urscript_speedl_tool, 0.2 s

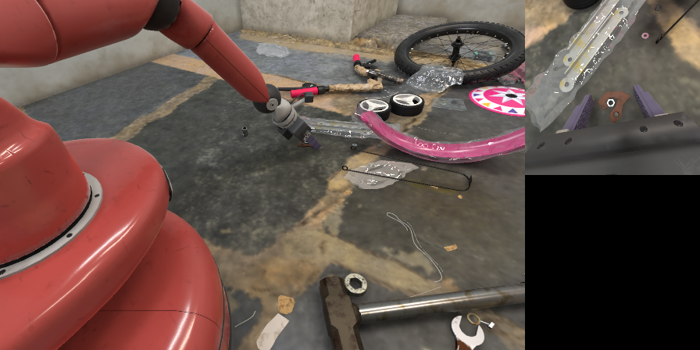R 107 507 781, 55 79 27, 44 0 -90, 72. Camera 523, -5 63 77, 100 8 0

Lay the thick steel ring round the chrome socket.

speedl(in_tool([0.050, 0.002, -0.068, 0.00, 0.00, 0.00]), a=5)
rq_move(88)
